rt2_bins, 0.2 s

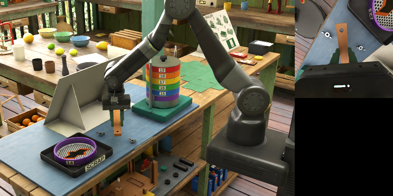R 535 197 81, 1 0 -100, 79 62 0, 27. Camera -261 1218 796, 49 -77 -42, -84 -54 0

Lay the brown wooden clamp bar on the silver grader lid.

0 135 107 156 127 129 113 253
